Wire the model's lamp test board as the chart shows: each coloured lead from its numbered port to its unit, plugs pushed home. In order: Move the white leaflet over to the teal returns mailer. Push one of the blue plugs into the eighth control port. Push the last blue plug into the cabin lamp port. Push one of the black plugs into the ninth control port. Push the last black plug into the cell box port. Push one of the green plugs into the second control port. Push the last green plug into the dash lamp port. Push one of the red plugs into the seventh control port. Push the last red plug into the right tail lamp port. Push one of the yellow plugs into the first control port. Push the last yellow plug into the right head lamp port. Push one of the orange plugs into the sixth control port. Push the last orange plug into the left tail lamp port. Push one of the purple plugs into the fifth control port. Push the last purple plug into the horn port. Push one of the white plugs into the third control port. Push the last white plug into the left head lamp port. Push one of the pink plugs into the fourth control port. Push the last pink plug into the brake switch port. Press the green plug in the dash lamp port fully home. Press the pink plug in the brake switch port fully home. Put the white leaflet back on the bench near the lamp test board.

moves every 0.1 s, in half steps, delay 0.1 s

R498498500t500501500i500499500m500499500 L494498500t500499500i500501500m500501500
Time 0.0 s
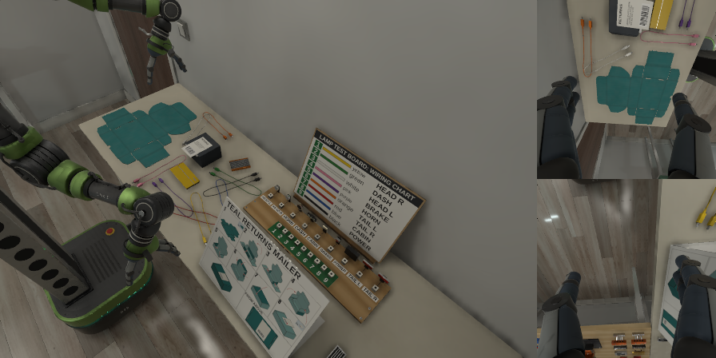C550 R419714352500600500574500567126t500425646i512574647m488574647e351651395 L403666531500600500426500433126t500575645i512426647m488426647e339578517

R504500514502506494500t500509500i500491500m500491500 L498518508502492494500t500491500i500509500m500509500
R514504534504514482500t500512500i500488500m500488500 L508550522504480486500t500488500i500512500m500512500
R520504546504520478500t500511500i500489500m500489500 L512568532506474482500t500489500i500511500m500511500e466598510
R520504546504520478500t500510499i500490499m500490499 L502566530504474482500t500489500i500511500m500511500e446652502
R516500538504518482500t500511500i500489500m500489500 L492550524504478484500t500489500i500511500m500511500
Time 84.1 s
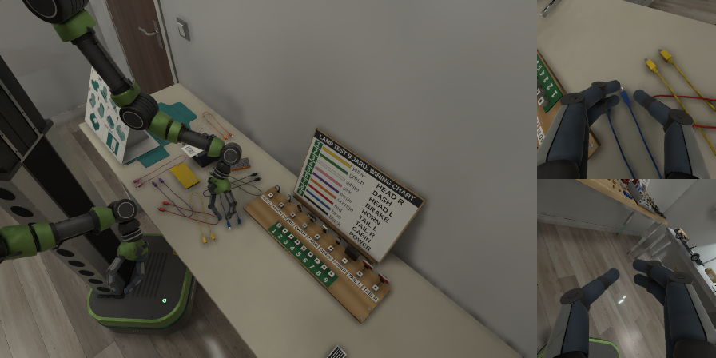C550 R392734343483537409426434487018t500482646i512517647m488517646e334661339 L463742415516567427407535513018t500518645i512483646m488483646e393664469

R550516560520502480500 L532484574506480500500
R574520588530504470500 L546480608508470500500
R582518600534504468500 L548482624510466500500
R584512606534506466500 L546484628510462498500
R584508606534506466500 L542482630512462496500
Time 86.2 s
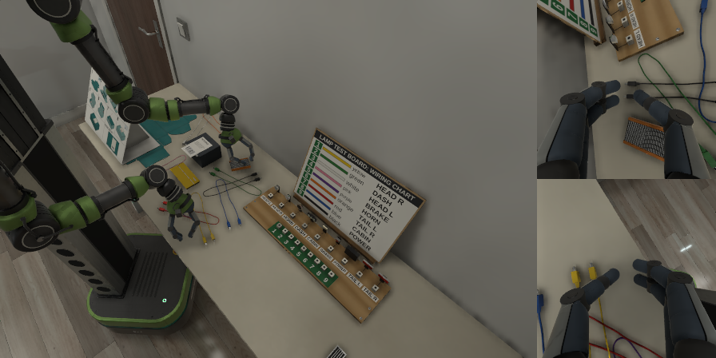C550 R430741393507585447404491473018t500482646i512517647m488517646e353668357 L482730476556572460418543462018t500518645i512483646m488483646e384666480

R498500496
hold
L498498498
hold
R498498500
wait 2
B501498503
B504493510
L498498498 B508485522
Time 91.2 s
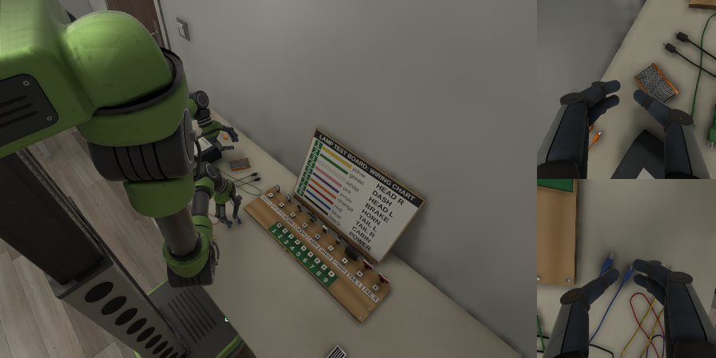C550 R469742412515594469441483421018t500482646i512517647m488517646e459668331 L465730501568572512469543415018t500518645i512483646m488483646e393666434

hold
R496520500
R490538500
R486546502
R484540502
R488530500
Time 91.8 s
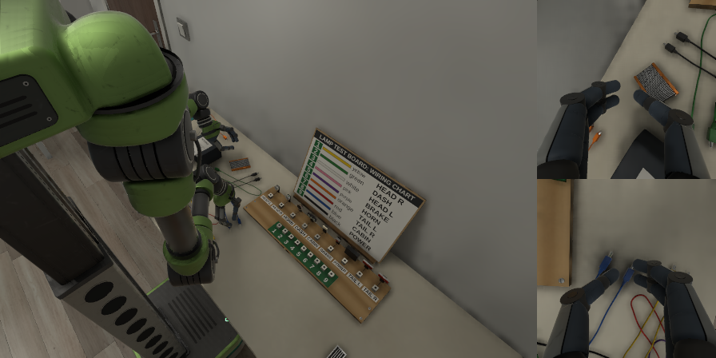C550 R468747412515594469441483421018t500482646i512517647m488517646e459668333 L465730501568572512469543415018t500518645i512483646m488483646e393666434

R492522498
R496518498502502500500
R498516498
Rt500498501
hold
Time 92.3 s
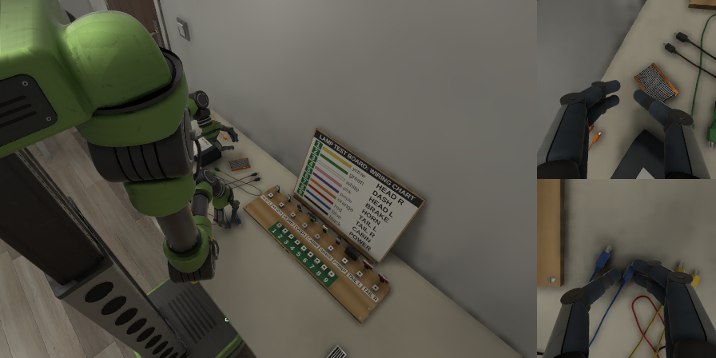C550 R467750413515594470440484421015t500484644i512517647m488517646e459668335 L465730500568572512469543415018t500518645i512483646m488483646e393666434

Rt500495502
hold
Rt500493503
hold
Rt500492503
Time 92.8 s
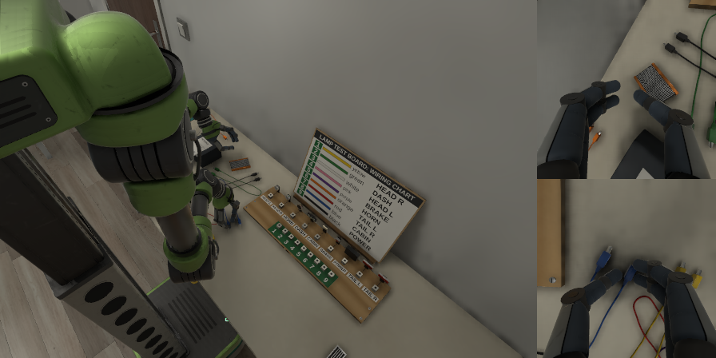C550 R467751413516594470440485421015t500485644i512517647m488517646e459668335 L465730500568572512469543415018t500518645i512483646m488483646e393666434

R498510494t500491504
R498508494
Rt500490504
R498508494t500489504
hold
Rt500489504
Rt500488504
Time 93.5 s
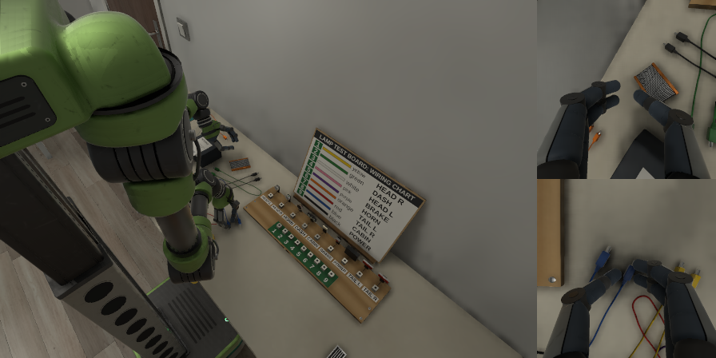C550 R467750413515594470440485421016t500484645i512517647m488517646e459668334 L465730500568572512469543415018t500518645i512483646m488483646e393666434

hold
hold
R500508496t500488503
Rt500487503
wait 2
Rt500487503
hold
Rt500487503
R500506498
R500498498
R502486498t500486503
R510464496t500488503
R518448494
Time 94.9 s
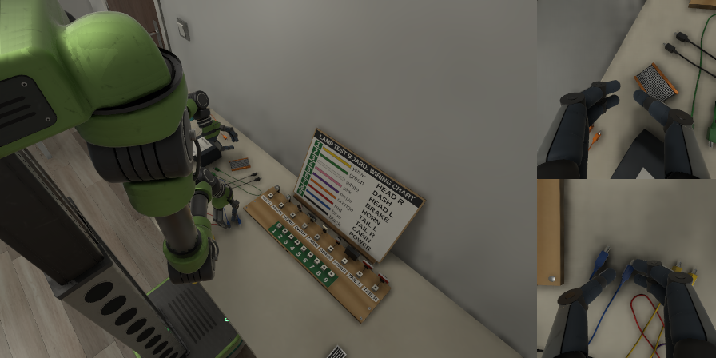C550 R467749413515594470440484421026t500473648i512517647m488517646e459668334 L465730501568572512469543415018t500518645i512483646m488483646e393666434

R516452494t500506499
R510470494t500511497
Rt500511497
hold
R500498498
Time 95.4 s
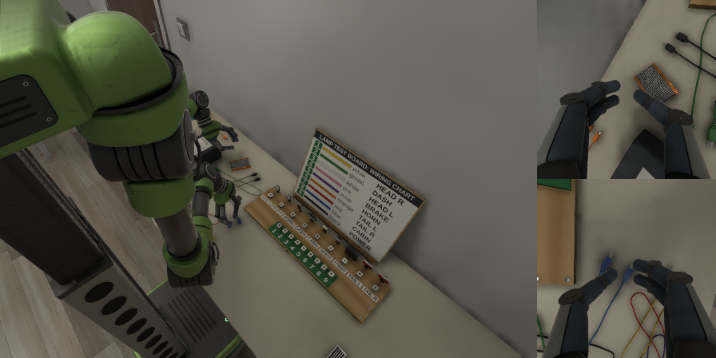C550 R469742412515594469440484421020t500480646i512517647m488517646e459668331 L465730500568572512469543415018t500518645i512483646m488483646e393666434

hold
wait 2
R502500498
hold
R502500498
hold
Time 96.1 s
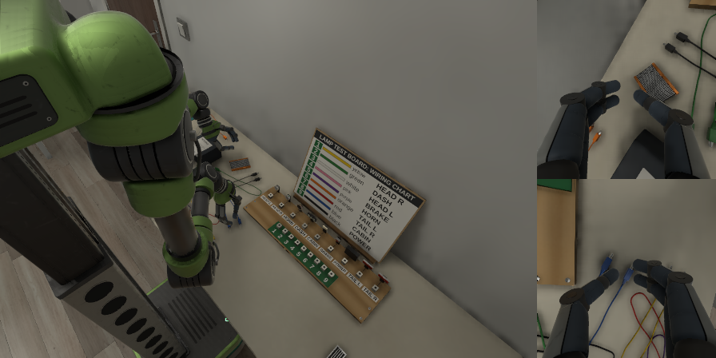C550 R470742412515594469440484422019t500481645i512517647m488517646e459668331 L465730501568572512469543415018t500518645i512483646m488483646e393666434

hold
R528492476492508500500 L500496494510512506500
R556484454484518502500 L500496490518524512500
R578478436478524502500 L500494488526532518500
R582478430478526504500 L498496486528536520500
R578478430478526504500 L494496488530536522500
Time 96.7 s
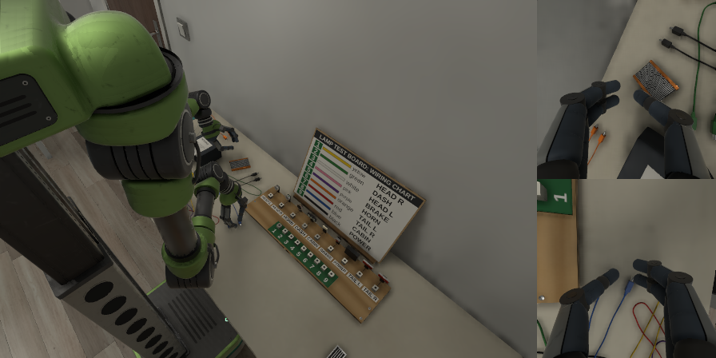C550 R476741407512592463435479427018t500481645i512517647m488517646e458668330 L465730500566575511460547422018t500518645i512483646m488483646e393666433

R572478432480524504500 L492498488530538522500
R566478436480524504500 L490498488530536522500
R562478440482522504500 L488500488530536522500
R558478444482520504500 L484500488530536522500
R556480448484518504500 L482500490530536522500
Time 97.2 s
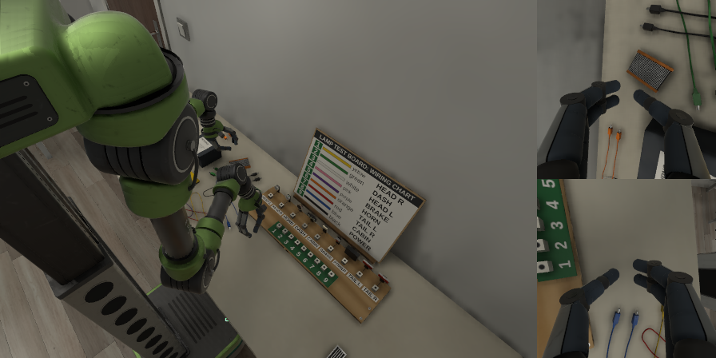C550 R490736394501586449425467443018t500481645i512517647m488517646e457668329 L464729498557581512435553445018t500518645i512483646m488483646e394667431

R554480452484518502500 L482500490530536522500
R552482454484516502500 L480500490530536524500
R550482458486516500500 L478500488530536524500
R548482462486514500500 L478498488528536524500
R546482466486514500500 L476496486528536524500
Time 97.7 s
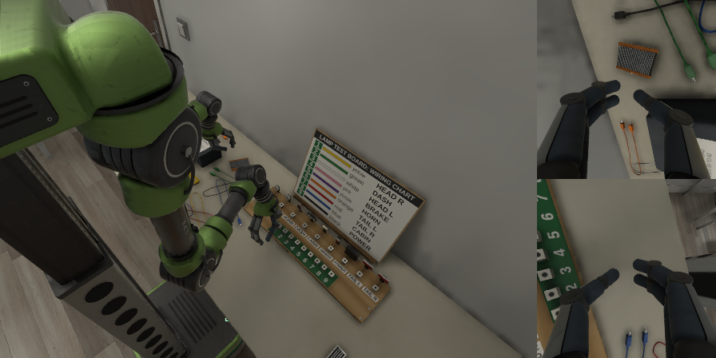C550 R501733385492580441420460456018t500481645i512517647m488517646e457668331 L460730496547587516417550474018t500518645i512483646m488483646e392667426

R546482468486514500500 L476496484528536526500
R544484472486512498500 L474496482528536526500
R542484474486512498500 L472494480528536526500
R542484478486510498500 L470494478526536526500
R540484480486510496500 L470492476526538526500
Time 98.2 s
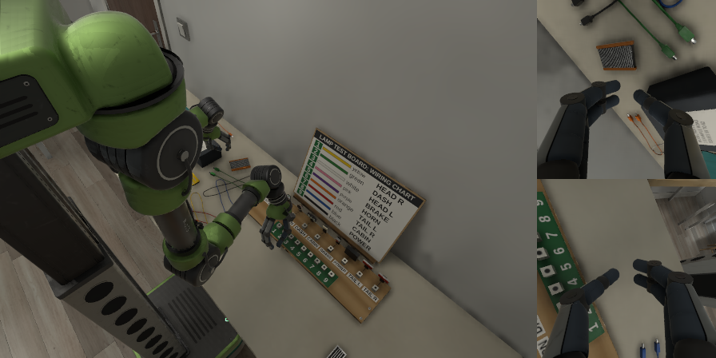C550 R510729379487575435416457468018t500481645i512517647m488517646e459668336 L455729493536591522407536504018t500518645i512483646m488483646e388668421

R540484486486510496500 L468490472524538526500
R538484488484510496500 L468488468524538526500
R536484492484508496500 L464484464524538526500
R536486496484508494500 L462484460524538528500
R532488500484506494500 L458480458524538528500
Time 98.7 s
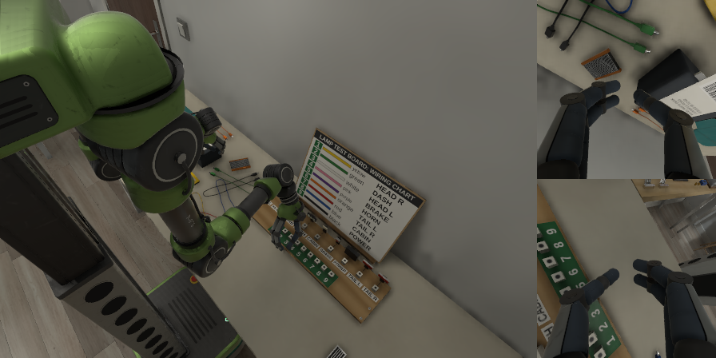C550 R518726376483568429413456478018t500481645i512517647m488517646e463668341 L449728488527592529407516533018t500518645i512483646m488483646e381668415

R530490502482506494500 L456478454524538528500
R526492506482504494500 L452474450522538526500
R522494510480502494500 L446470446522538528500
R518496516480500494500 L440464442520538528500
R514500520478500496500 L434460440520538528500
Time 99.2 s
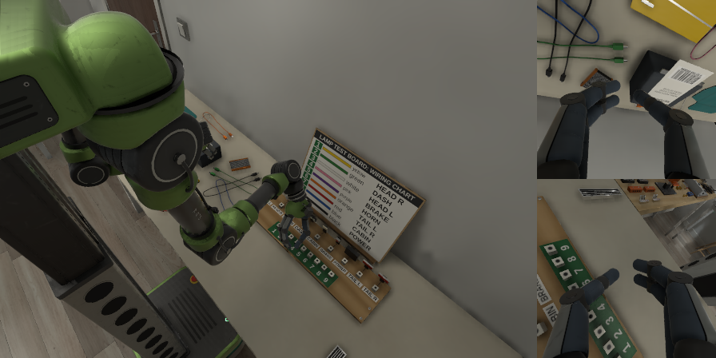C550 R524724376483560422411457487018t500481645i512517647m488517646e468667349 L440723479518591537418493557018t500518645i512483646m488483646e369667408

R508506522478498496500 L424452438520538528500
R502510522478498496500 L422450440520536526500
R498510516484496498500 L438460456514526520500
hold
L486490490504506504500
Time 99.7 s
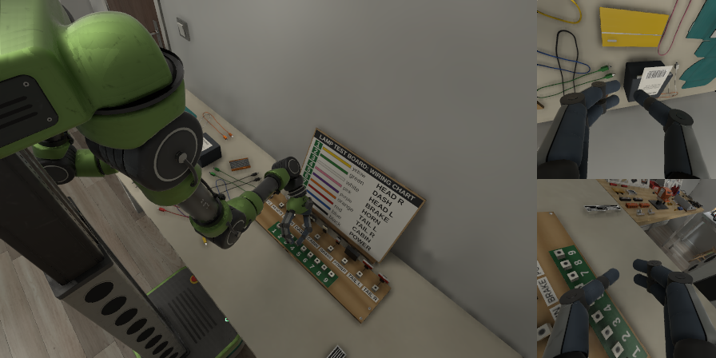C550 R526725380485548414410458492018t500481645i512517647m488517646e473664358 L426714468511588546437471572018t500518645i512483646m488483646e349661406

R500500500500500500500 L496496496
hold
hold
B499501501
B495507510
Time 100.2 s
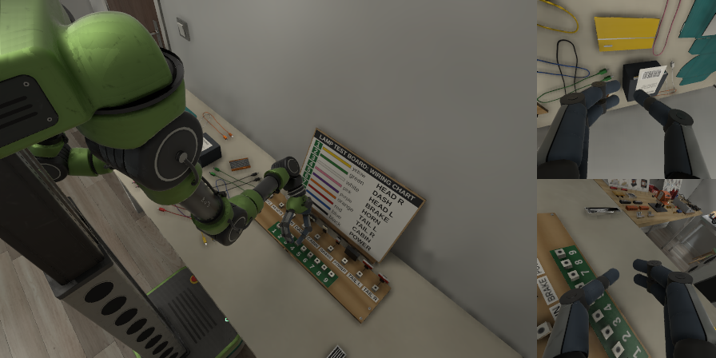C550 R526725381485547413410458492018t500481645i512517647m488517646e474664359 L425713467511588547440468573018t500518645i512483646m488483646e346660407

B487519525
B478533542
B471542554
B467546560
B468545558
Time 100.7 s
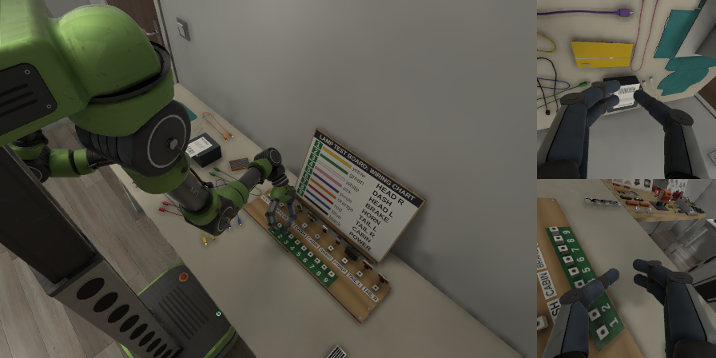C550 R511726396494547412411457483018t500481645i512517647m488517646e460664368 L401713471505588548433468566018t500518645i512483646m488483646e328660403

B473538550
B482526535
B491512518
hold
hold
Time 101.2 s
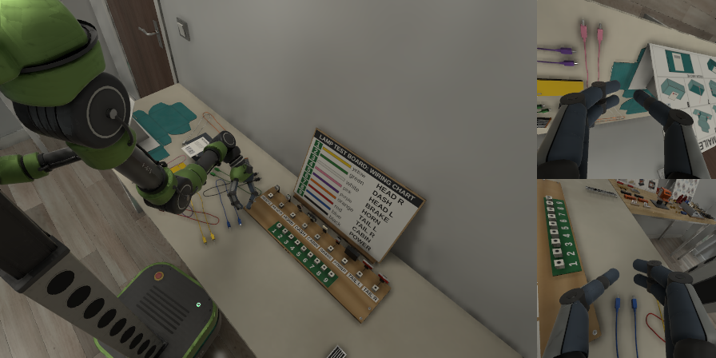C550 R482725414508547412414458469018t500481645i512517647m488517646e438664380 L362713472499588548423469556018t500518645i512483646m488483646e303660395

hold
hold
hold
hold
hold
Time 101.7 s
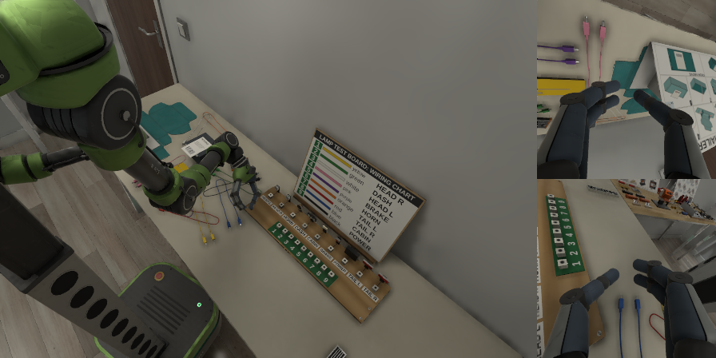C550 R484725414508547412415458470018t500481645i512517647m488517646e439664380 L364713472499588548423468556018t500518645i512483646m488483646e303660394

hold
hold
R478516510500486500500
R454530520500474500500
R432544530500462500500
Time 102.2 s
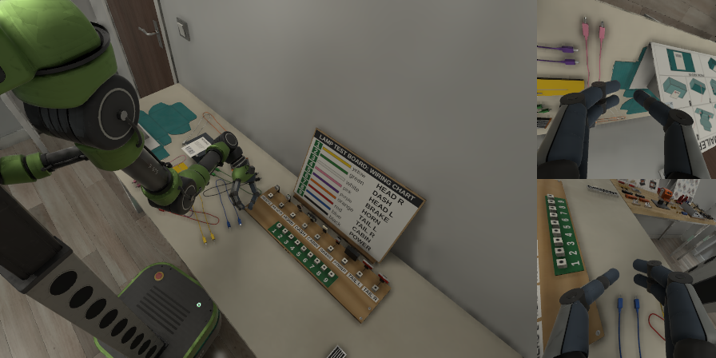C550 R483726415509547412415458469018t500481645i512517647m488517646e438664380 L364713473499588548423468556018t500518645i512483646m488483646e303660394

R426548534500458500500
R424550534500456500500
R430552528502458500500
R450560504502470502500
R472564482
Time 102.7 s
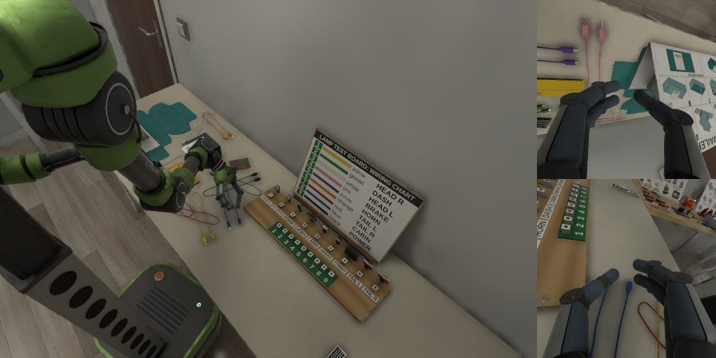C550 R470735421533546418427458447018t500481645i512517647m488517646e432664380 L364713473499588548423468556018t500518645i512483646m488483646e303660394

R488550474
R496530480
hold
hold
hold
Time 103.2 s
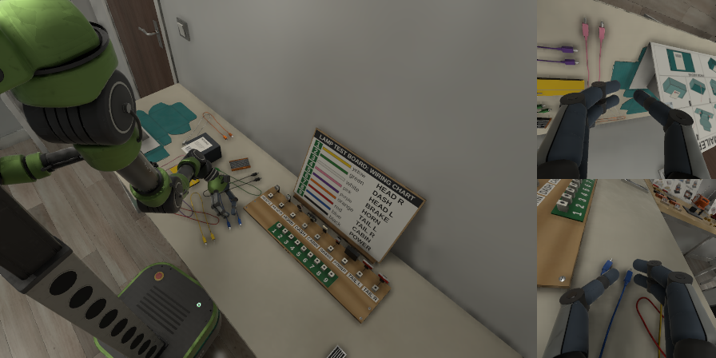C550 R467744419538547420431457442018t500481645i512517647m488517646e431665380 L364713473499588548423468556018t500518645i512483646m488483646e303660394

hold
R496490496498488506500
R494480496496476512500
R492476496492464516500
R494476496490460518500
R496480500488460518500
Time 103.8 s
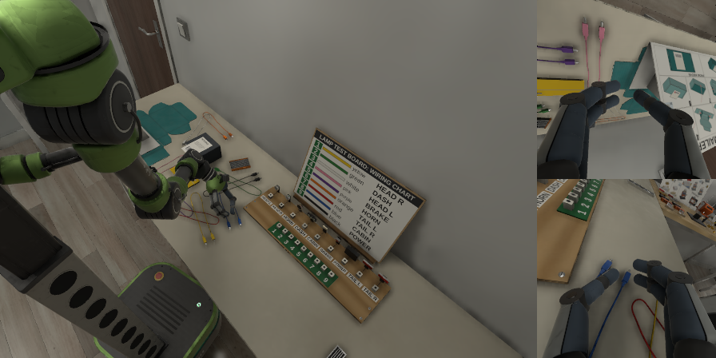C550 R466742419543548423439453436018t500481645i512517647m488517646e430666374 L364713473499588548423468556018t500518645i512483646m488483646e303660394

R500484506488460518500
R500490510486460518500
R500496510484460516500
R498498512484460516500
R496498512484460514500
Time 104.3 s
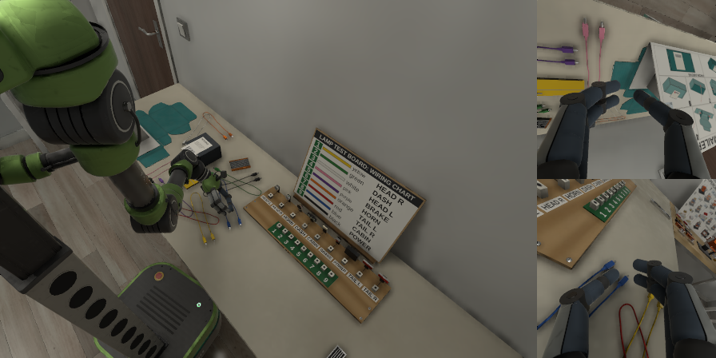C550 R466739420557547433464441428018t500481645i512517647m488517646e430668366 L364713472499588548423468556018t500518645i512483646m488483646e303660394

R492496512484460514500
R488490514484458514500
R478484518484458514500
R470478528486458512500
R458472544488458512500
